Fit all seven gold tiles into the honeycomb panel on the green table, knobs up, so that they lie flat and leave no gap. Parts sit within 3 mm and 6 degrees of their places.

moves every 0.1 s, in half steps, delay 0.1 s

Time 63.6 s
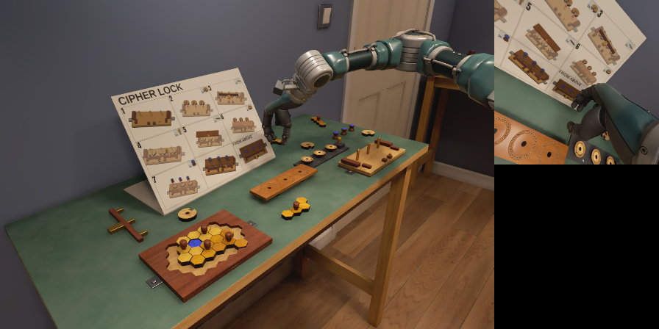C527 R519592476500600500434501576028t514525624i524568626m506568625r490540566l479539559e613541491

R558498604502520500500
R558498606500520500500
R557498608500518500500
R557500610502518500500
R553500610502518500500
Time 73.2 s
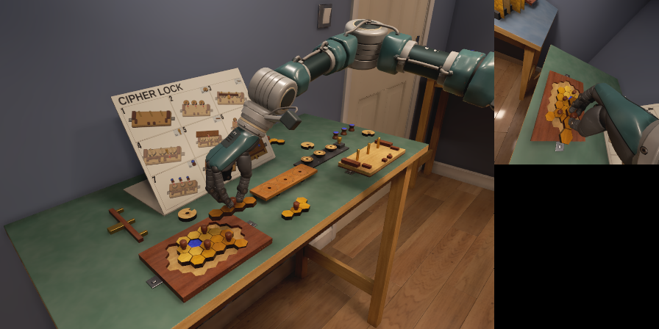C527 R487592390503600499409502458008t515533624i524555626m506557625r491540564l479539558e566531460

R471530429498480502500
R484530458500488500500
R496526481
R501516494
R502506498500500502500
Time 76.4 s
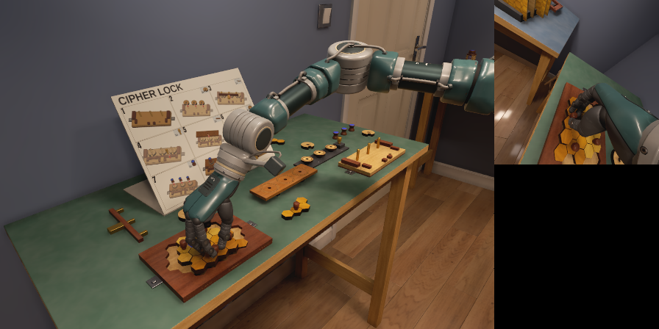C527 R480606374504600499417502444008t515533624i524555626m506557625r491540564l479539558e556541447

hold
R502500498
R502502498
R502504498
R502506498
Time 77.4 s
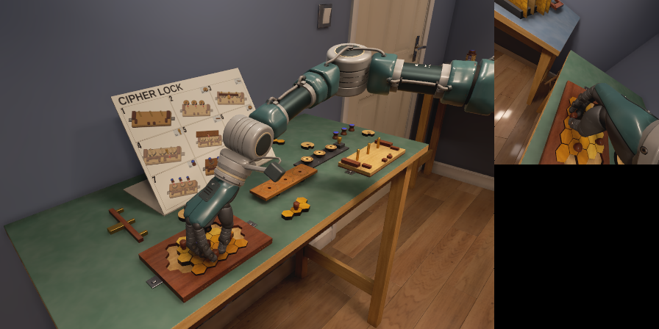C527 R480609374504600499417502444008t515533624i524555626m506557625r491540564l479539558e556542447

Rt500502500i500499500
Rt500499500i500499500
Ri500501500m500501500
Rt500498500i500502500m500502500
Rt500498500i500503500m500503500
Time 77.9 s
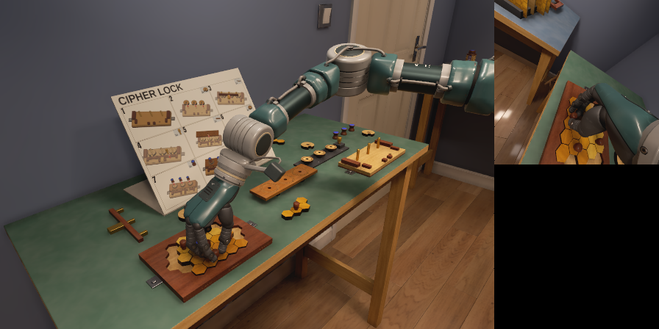C527 R480609374504600499417502444010t515532625i524556626m506557625r491540564l479539558e556542447

Rt500497500i500503500m500504500
Rt500492500i500511500m500509501r500500501l500500501
Rt500495500
Rm500506500r500500502
hold
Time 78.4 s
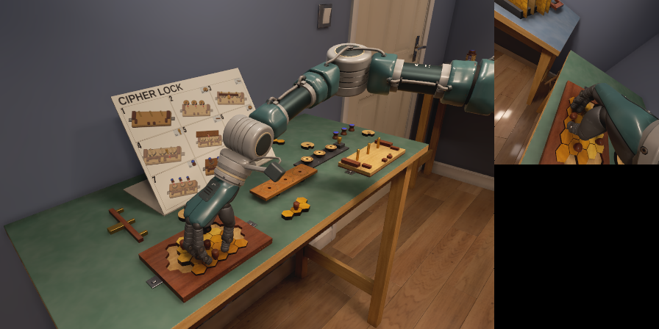C527 R480609374504600499417502444027t514525625i524567626m506566626r491540565l479539559e556542447

hold
hold
R504490496
R504474496
R511450507500494502500e509476513
R526428523500486502500
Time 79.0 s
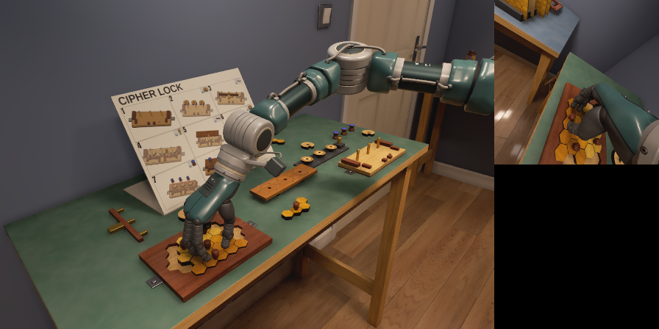C527 R480605374503600499418502443028t514525625i524568626m506568625r491540566l479539559e556541447

R546428543500474502500
R566448561500464500500
R577472572500456500500
R579488576500454500500
R579496576500454500500e560522566
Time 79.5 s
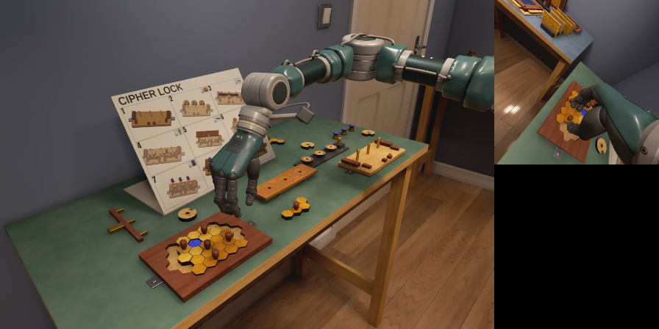C527 R495592389502600500438501421028t515525625i524568626m506568625r491540566l479539559e567538463

R581500577500454500500e562520561
R581506575500454500500e563522555
R581514575500454500500e561528548
R572526568500458500500e556528540
R559542556500466500500e545520529
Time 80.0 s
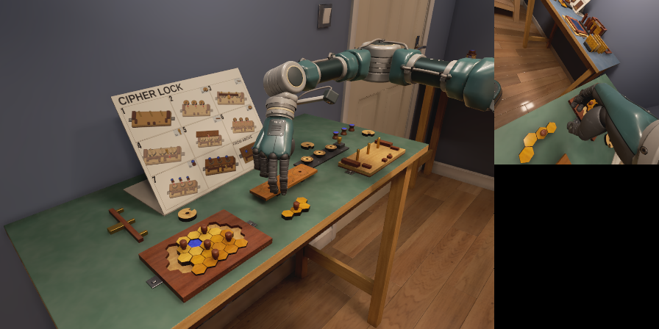C527 R516593410500600500476500403028t514525625i524568626m506568625r491540566l479539559e585544479

R541544536500476500500
R520536516500488500500
R508524503
R502512500
R502504498
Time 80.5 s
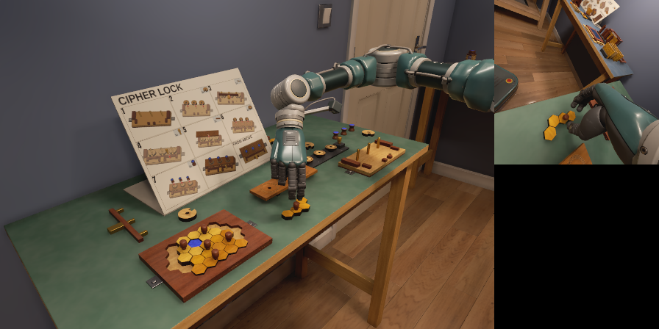C527 R523602417500600500490500400028t514525625i524568626m506568625r491540566l479539559e592548484

hold
hold
hold
R504512496t501507500i499493500m500496501
R506526497
R506532499t500506500i500493500m500495500
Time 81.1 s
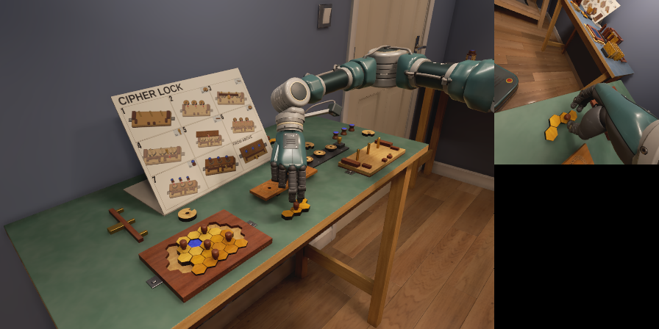C527 R523605417500600500490500400023t515528625i524565626m506566626r491540566l479539559e592548484

R504530498t500505499i500493499m500494499
R502522498t500505500i500493500m500494500
R502512498i500494500m500495500
R502504498t500504500i500494500m500495500
Rt500502499i500498499m500499499
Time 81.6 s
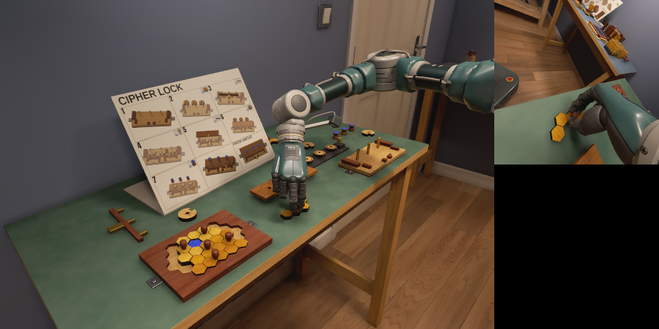C527 R523611417500600500490500400008t515534625i524555626m506559626r491540566l479539559e592551484

Rt500501499r499500499l500500499
Ri499501499
Rr500500498
hold
R502492496
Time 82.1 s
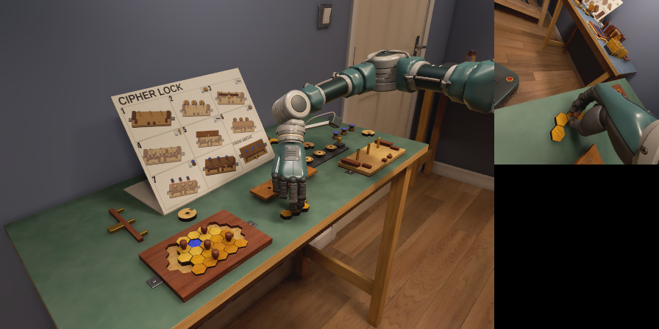C527 R523611417500600500490500400008t515534624i523555625m506559625r490540564l478539558e592551484

R502482496i500499500
R500474498
R502470498
R502478498
R502488498
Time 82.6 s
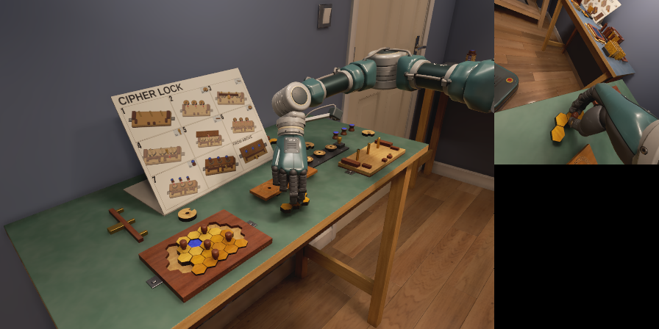C527 R523606417500600500490500400008t515534624i524555625m506559625r490540564l478539558e592550484

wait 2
R502498498
hold
R500496498
R498482496
R495466493500506500500
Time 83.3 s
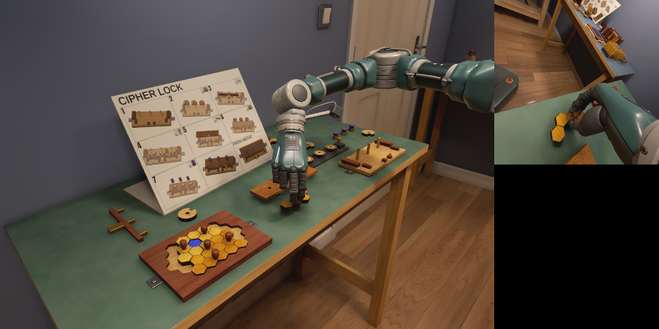C527 R523605417500600500490500400008t515534624i524555625m506559625r490540564l478539558e592549484

R480452482498520500500e492480495
R461446472500536500500
R444456462500550500500
R434474455500558500500
R430486455500560500500e461474472
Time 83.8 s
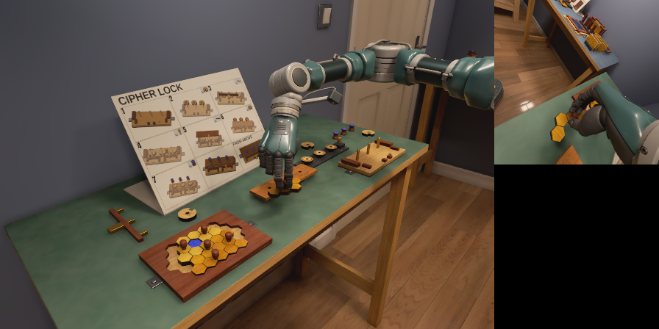C527 R515593412500600500466500406008t515534624i524555625m506559625r490540564l478539558e589544482

R430494453500562500500
R432498453500562500500
R432500453500562500500
R432500455500562500500
R430500455500562502500
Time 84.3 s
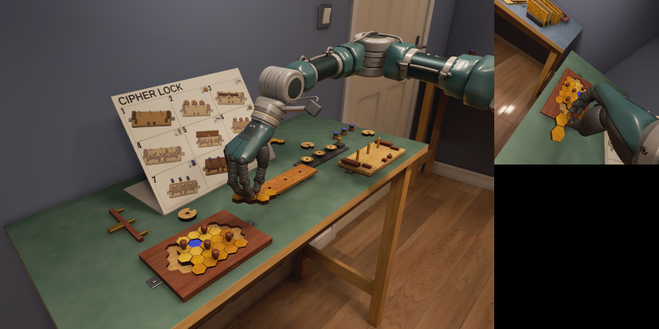C527 R496592400501600499420500439008t515534624i524555625m506559625r490540564l478539558e576537472

R430500455502562502500e441476426
R430500455502562500500e438480413
R430500455502562500500e441488406
R430504455502562502500e442498396
R430508455502562502500e447506386
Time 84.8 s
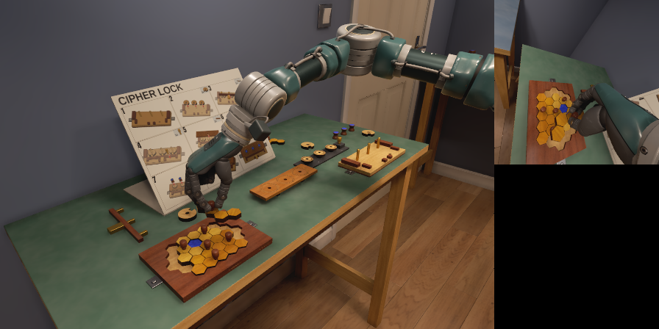C527 R476591388500600498400500493008t515534624i524555625m506559625r490540564l478539558e560532451

R432516457502560500500e452518377
R443528464502550500500e463528386
R459536472502538502500e473536405
R478534484502524502500e486532438
R493526493500512502500e493520469
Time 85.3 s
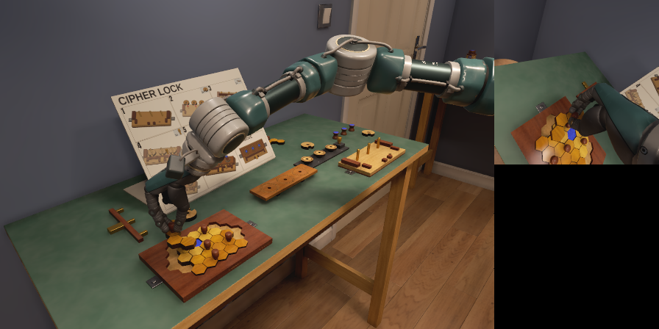C527 R460597378499600498408500540008t515534624i524555625m506559625r490540564l478539558e549536422

R500514498
R502506498
hold
hold
hold
